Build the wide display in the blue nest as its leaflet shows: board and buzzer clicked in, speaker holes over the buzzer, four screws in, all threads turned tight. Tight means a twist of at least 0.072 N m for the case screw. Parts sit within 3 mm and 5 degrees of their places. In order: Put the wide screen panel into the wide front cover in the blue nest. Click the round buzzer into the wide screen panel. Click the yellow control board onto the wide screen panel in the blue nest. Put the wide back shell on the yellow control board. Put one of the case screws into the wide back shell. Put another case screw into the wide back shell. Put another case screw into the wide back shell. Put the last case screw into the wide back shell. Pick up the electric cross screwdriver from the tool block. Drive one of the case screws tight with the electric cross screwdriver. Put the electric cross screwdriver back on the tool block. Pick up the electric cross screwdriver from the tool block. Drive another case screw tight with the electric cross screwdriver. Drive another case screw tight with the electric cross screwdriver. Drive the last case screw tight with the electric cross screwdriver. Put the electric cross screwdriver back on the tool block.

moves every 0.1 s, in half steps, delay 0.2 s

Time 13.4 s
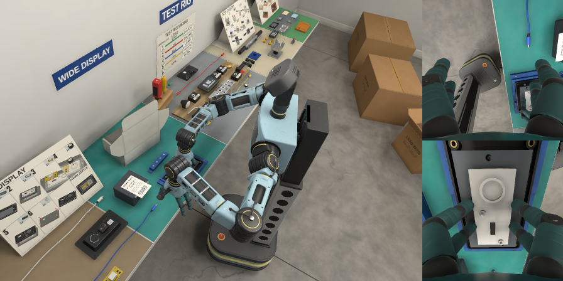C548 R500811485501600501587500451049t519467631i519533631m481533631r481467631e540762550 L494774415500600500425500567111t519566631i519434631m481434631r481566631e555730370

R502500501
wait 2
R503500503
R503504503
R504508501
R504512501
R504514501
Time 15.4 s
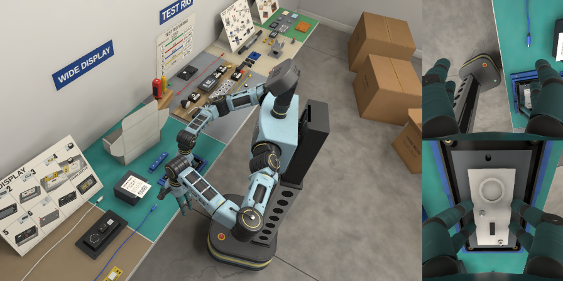C548 R500814485500600499587500451049t519467631i519532631m481532631r481467631e540763550 L494774415500600500425500567111t519566631i519434631m481434631r481566631e555730370

R504484499
R506484500
hold
R504494501
hold
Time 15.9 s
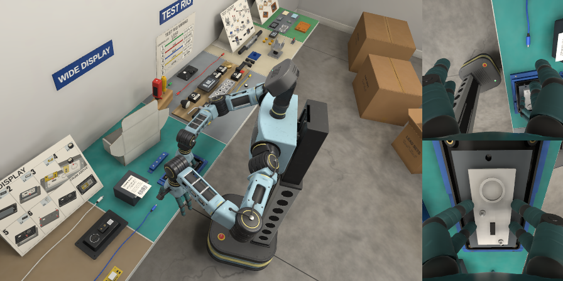C548 R500812484500600500587500451049t519467631i519533631m481533631r481467631e540763550 L494774415500600500425500567111t519566631i519434631m481434631r481566631e555730370

R502498501
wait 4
R503498503
hold
hold
hold
R501502503
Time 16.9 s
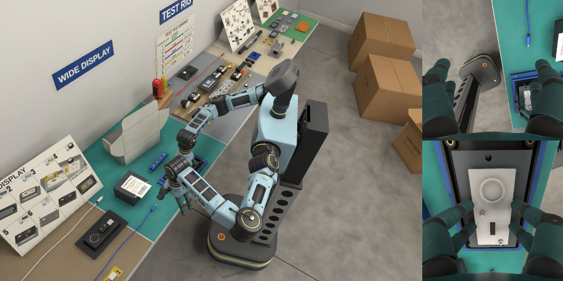C548 R500811485500600500587500451049t519467631i519533631m481533631r481467631e540763550 L494774415500600500425500567111t519566631i519434631m481434631r481566631e555730370

R501504503
R501508503
R501512503
R501514503
R503516503
R503516503
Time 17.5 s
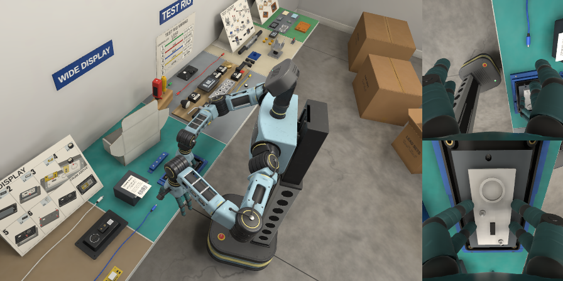C548 R500813485500600500587500451049t519467631i519533631m481533631r481467631e540763550 L494774415500600500425500567111t519566631i519434631m481434631r481566631e555730370

R501514503
R501510503
R502506501
hold
hold
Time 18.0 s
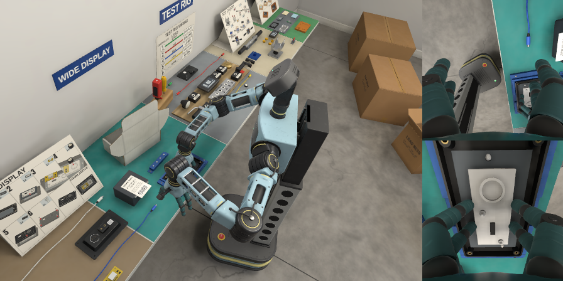C548 R500816485500600500587500451049t519467631i519533631m481533631r481467631e541764550 L494774415500600500425500567111t519566631i519434631m481434631r481566631e555730370

Rt500506499i500490498m500490498r500510498
Rt500502500i500497500m500497500r500503500
Rt500499500i500501500m500501500r500499500
Rt500497500i500503500m500503500r500497500
Rt500495500i500505500m500505500r500495500
Rt500495500i500506500m500506500r500495500
Rt500496500i500506500m500506500r500495500
Ri500505500m500505500r500495500
Rt500498500i500504500
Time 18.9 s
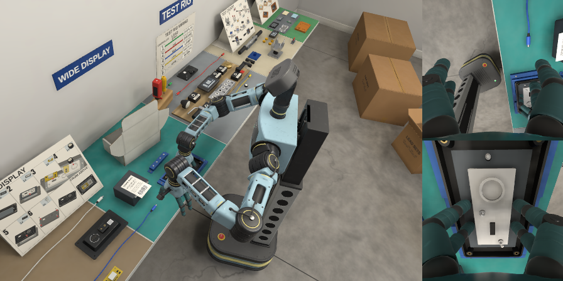C548 R500816485500600500587500451058t519462631i519536631m481537631r481463631e541764550 L494774415500600500425500567111t519566631i519434631m481434631r481566631e555730370

R503500503t500499500
R503498503
R501492503i500499500m500499500r500501500
R501486503t500505500i500492500m500493500r500507500
R503474503t500509499i500487499m500487499r500513499
R504464506500498500500t500510499i500485498m500485498r500515498
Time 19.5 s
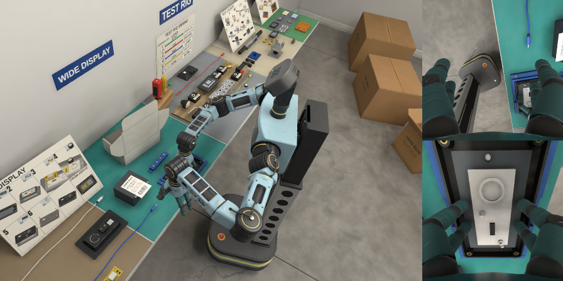C548 R500816485500600500587500451066t519460631i519541631m481541631r481459631e541764550 L494774415500600500425500567111t519566631i519434631m481434631r481566631e555730370

R513458519500496500500t500497500i500504500m500504500r500496500
R521456537500492500500t500493501
R537464565500486500500
R550474595501480498500e514494602
R567488622501474498500e528494630
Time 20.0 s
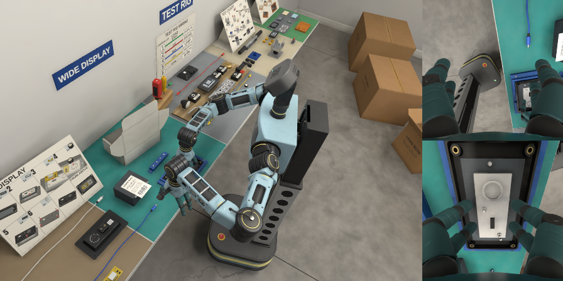C548 R501809487500600500588500452055t519464631i519535631m481535631r481465631e540762553 L494774415500600500425500567111t519566631i519434631m481434631r481566631e555730370

R575496639501470498500
R582502650501466498500
R584502653501466496500
R585502653503466497500
R585502653503466497500
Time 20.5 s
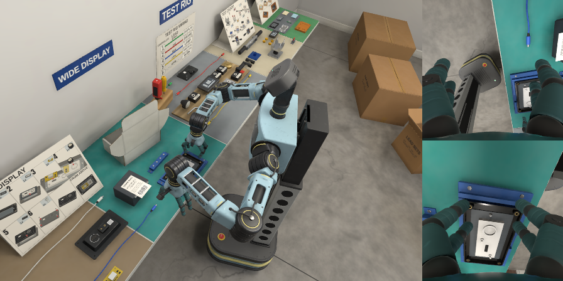C548 R513806510499600500595501468062t519461631i519539631m481539631r481461631e547762579 L494774415500600500425500567111t519566631i519434631m481434631r481566631e555730370

R585504653503466497500
R585504653501466496500
R585502653501466498500
R585502653501466498500
R585502653501466498500
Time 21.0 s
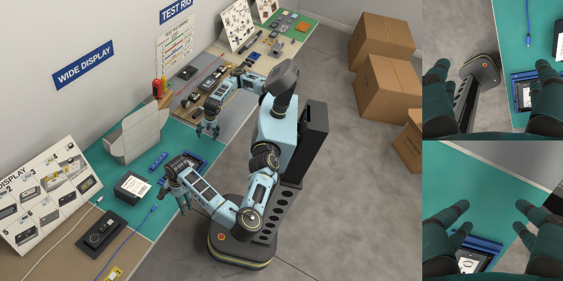C548 R530807541499600500600501492062t519461631i519539631m481539631r481461631e570756606 L494774415500600500425500567111t519566631i519434631m481434631r481566631e555730369

R584502653503468499500
R584502653503468499500
R582500652503468499500
R582500650501466498500
R582500650501466498500
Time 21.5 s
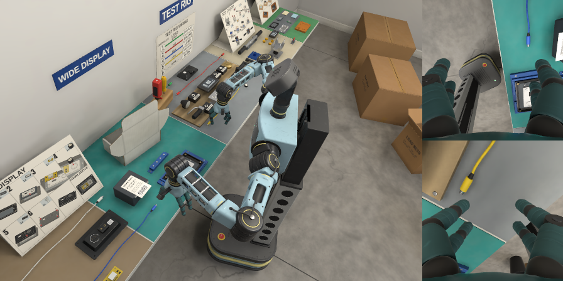C548 R546808572499600500599501515062t519461631i519539631m481539631r481461631e606738618 L494774415500600500425500567111t519566631i519434631m481434631r481566631e555730370

R584500651502466501500
R584500653502468501500
R584500653502468501500e563452456
R582500652503466499500
R582502652503466499500
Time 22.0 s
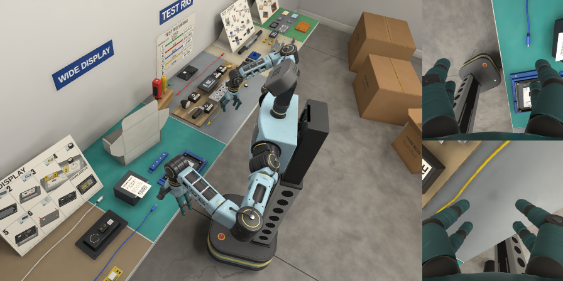C548 R563808603500600500593500537062t519461631i519539631m481539631r481461631e631718610 L494774415500600500425500567111t519566631i519434631m481434631r481566631e555730370

R584502651503466499500
R584502651502466501500e516504491
R582500650502466501500e508518501
R582500650502466501500
R581502648503468499500
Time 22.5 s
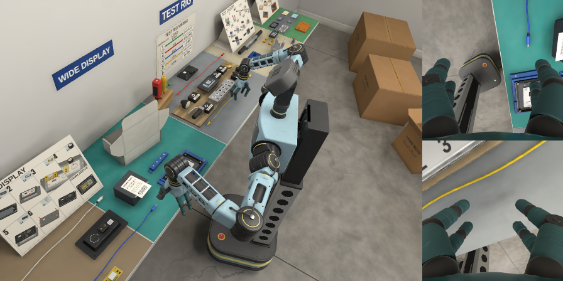C548 R579809634500600500582500558062t519461631i519539631m481539631r481461631e638713605 L494774415500600500425500567111t519566631i519434631m481434631r481566631e555730370

R575502635503470499500
R564502617503474499500
R548500588503478499500
R534500562503484499500
R518500535
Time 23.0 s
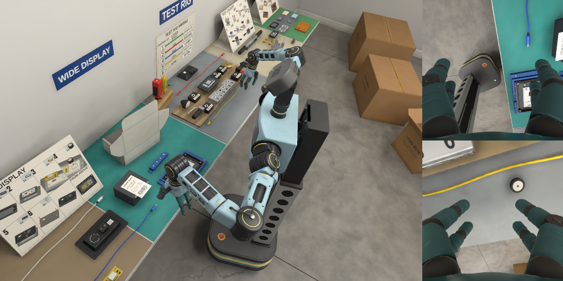C548 R595809663499600499567501574062t519461631i519539631m481539631r481461631e636719608 L494774415500600500425500567111t519566631i519434631m481434631r481566631e555730370

hold
R503500503
hold
hold
hold
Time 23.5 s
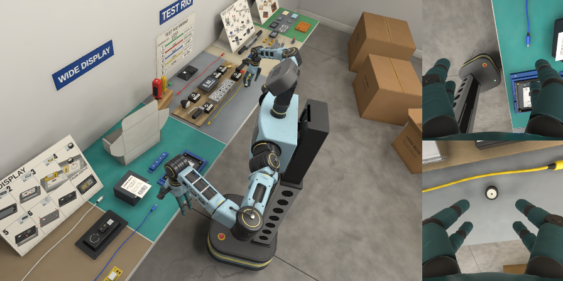C548 R599809671500600500562500578062t519461631i519539631m481539631r481461631e633722610 L494774415500600500425500567111t519566631i519434631m481434631r481566631e555730370

hold
R499498496
hold
hold
hold
hold
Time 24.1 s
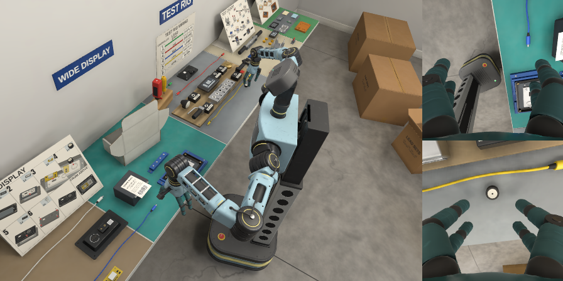C548 R599810671500600500562500578062t519461631i519539631m481539631r481461631e633722610 L494774415500600500425500567111t519566631i519434631m481434631r481566631e555730370

R503504499t500512500i500488500m500488500r500512500
R502512501
R500520500t500511500i500489500m500489500r500511500
R500528500t500504499i500494499m500494499r500506499
R498534499t500502500i500497500m500497500r500503500
R500536500t500504499i500496499m500496499r500504499
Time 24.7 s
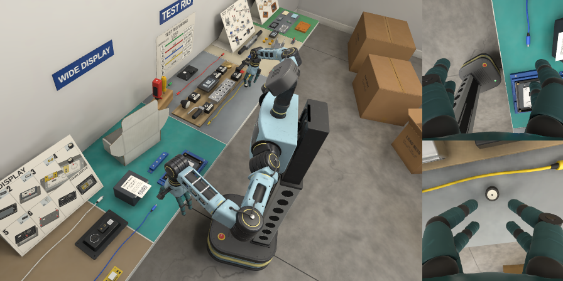C548 R599812671500600500562500578038t519473631i519528631m481528631r481472631e633722610 L494774415500600500425500567111t519566631i519434631m481434631r481566631e555730370

R500532500t500501500i500500501m500500501r500499500
R501528498t500499500m500500501r500500501
R502518501i500501500
R503512499t500499500
R501506498
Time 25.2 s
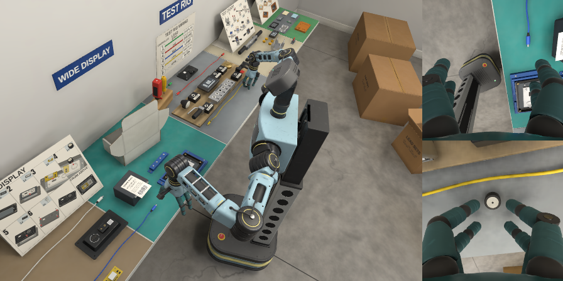C548 R599819671500600500562500578035t519475631i519526631m481526631r481474631e630725612 L494774415500600500425500567111t519566631i519434631m481434631r481566631e555730370

hold
hold
hold
Rt500505500i500495500m500494499r500506499 L506508489500496500500t500494500i500506500m500506500r500494500
Rt500511500i500489500 L507520479500492500500t500488500i500512500m500512500r500488500
Rt500507500m500494499r500506499 L513540460500482500500t500488500i500512500m500512500r500488500
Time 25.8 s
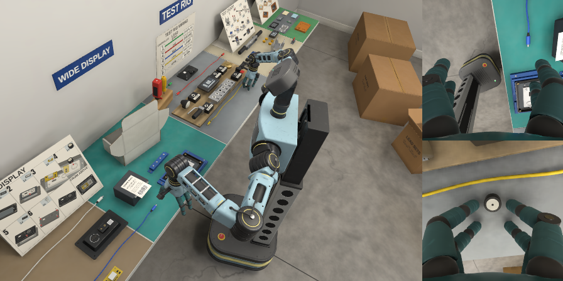C548 R599820671500600500562500578035t519474631i519526631m481526632r481474632e629726612 L494774415500600500425500567111t519566631i519434631m481434631r481566631e555730370

Rt500505500i500496500m500495500r500505500 L518558441500474500500t500489500i500511500m500511500r500489500
Rt500499500i500501500m500496500r500504500 L522578421500466500500t500489500i500511500m500511500r500489500
Rm500496501r500504501 L528594404500460500500t500489500i500511500m500511500r500489500
Rt500504499i500493498m500497499r500503499 L531604396500456500500t500489500i500511500m500511500r500489500e579552491
Rt500508497i500487496m500493497r500507497 L532608393499454502500t500489500i500511500m500511500r500489500e575548496
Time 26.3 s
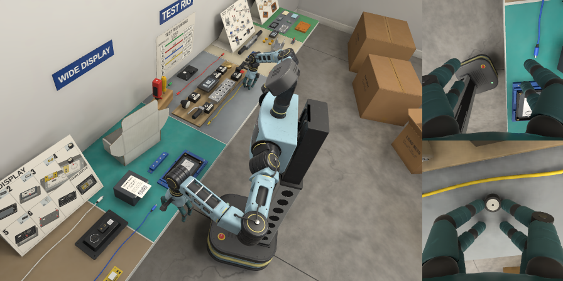C548 R599820671500600500562500578021t519482631i519519631m481518631r481482631e629726612 L496782407500600500417500556082t519549631i519450631m481450631r481550631e562735367

R503496499t500510497i500484495m500489495r500511495 L531600403497458501500t500489500i500511500m500511500r500489500e561538500
R502494501m500491496r500509496 L527586414498462499500t500488500i500511500m500511500r500489500e548528501
R502486501t500509497m500495498r500505498 L520564435498472499500t500495500i500512500m500512500r500488500
R500478500 L515546455498480499500t500494500i500505500m500505500r500495500
R501470498 L509526473i500506500m500506500r500494500
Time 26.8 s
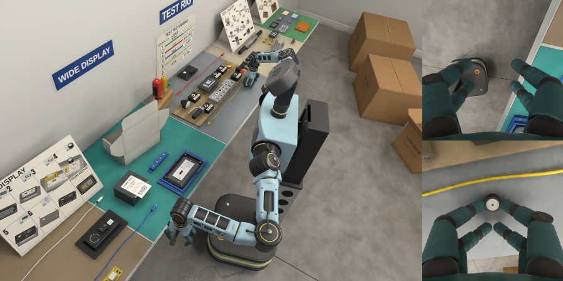C548 R599819671500600500562500578018t519483631i519517631m481508627r481492627e629725612 L502803387500600501404500530048t519531631i519466632m481466632r481534632e575744366

R501468498e515498494 Lt500492498i500510497m500510497r500490497
R502472501e512500496 L502504494499498502500t500498499i500502499m500502499r500498499
R501480498 Lt500501500i500499500m500499500r500501500
R500488500 Li500498501m500498501r500502501
hold
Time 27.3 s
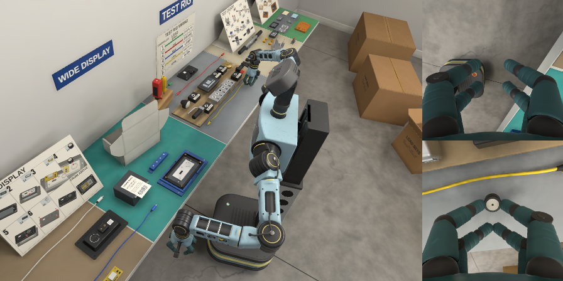C548 R599814671500600500562500578018t519483631i519517631m481507627r481493627e632724611 L504809381500600500402500521029t519522630i519477630m481477630r481523630e578745367

hold
R503498499
hold
hold
B500503498
B502511493
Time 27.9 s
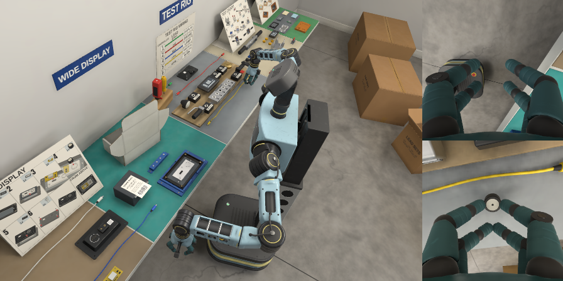C548 R599813671500600500562500578018t519483631i519517631m481507627r481493627e632724611 L504809381500600500402500521033t519525631i519475631m481475631r481525631e578746367

B504523485
B506535477
B509546470
B511554464
B512560460
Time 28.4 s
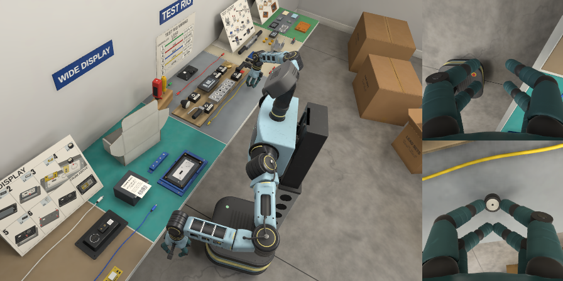C548 R604813663500600500565500576018t519483631i519517631m481507627r481493627e634724601 L496808378500600500403500525033t519525631i519475631m481475631r481525631e570746359

B512563458
B512564458
B512561460
B511557463
R499500502 B509550467
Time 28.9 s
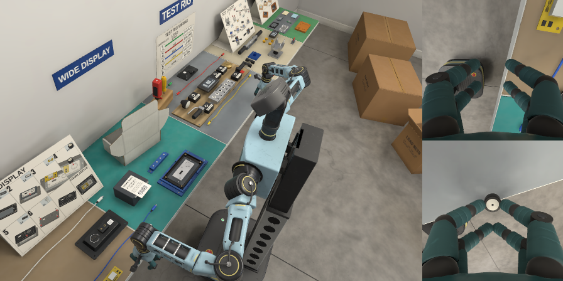C548 R615813632500600500576500565018t519483631i519517631m481507627r481493627e637724567 L468809365500600500408500539033t519525631i519475631m481475631r481525631e538745337

B508541472
B506530480
B503519488
hold
hold
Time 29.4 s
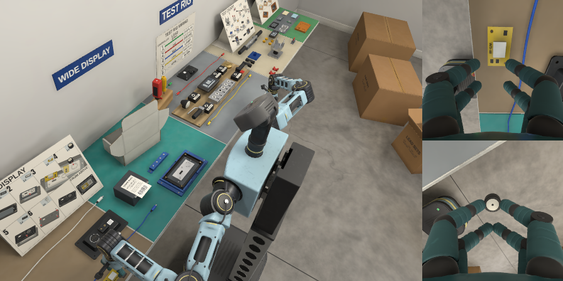C548 R621812607500600501583499556018t519483631i519517631m481507627r481493627e635724540 L444809358500600501413500549033t519525631i519475631m481475631r481525631e511745323

hold
hold
hold
hold
hold
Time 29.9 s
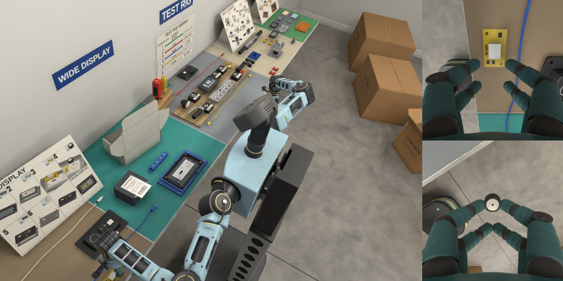C548 R622813606500600500583500556018t519483631i519517631m481507627r481493627e635724538 L443808359500600500413500550033t519525631i519475631m481475631r481525631e509745322

hold
L500504500
L500512500
L498524499e492482499
L498532499e487476500
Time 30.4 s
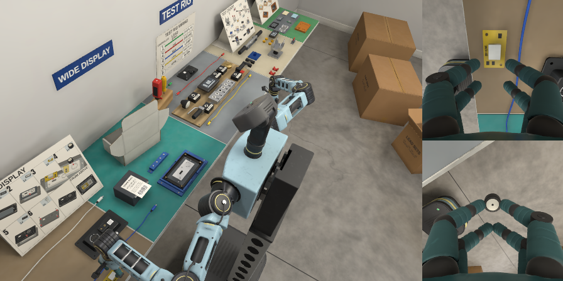C548 R621813606500600500583500556018t519483631i519517631m481507627r481493627e635724538 L442809359500600500413500549033t519525631i519475631m481475631r481525631e509745322

L497538501e482476502
L497540501e482484504
L498536499e486488504
L501530498e489488502
L501520498e491486501
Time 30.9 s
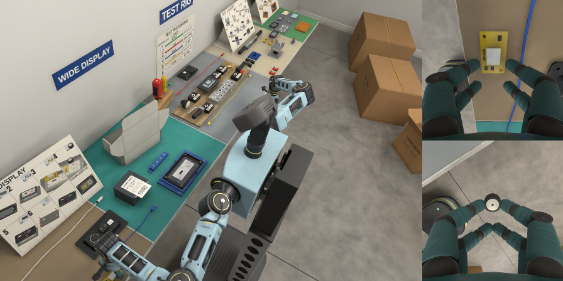C548 R621813606500600500583500556018t519483631i519517631m481507627r481493627e635724538 L442815359500600500413500550033t519525631i519475631m481475631r481525631e506742322

L501514498
L500508500
hold
hold
hold
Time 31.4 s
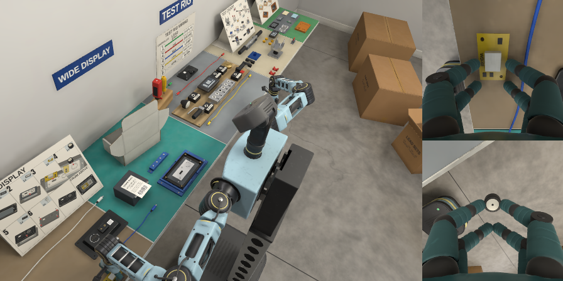C548 R621813605500600500583500556018t519483631i519517631m481507627r481493627e635724538 L442820359500600500413500549033t519525631i519475631m481475631r481525631e504740323

Lt500494500i500506500m500506500r500494500
Lt500499500i500503500m500503500r500497500
Lt500495499i500508498m500508498r500492498
Lt500495500i500505500m500505500r500495500
Lt500496500
Lt500496501i500503501m500503501r500497501
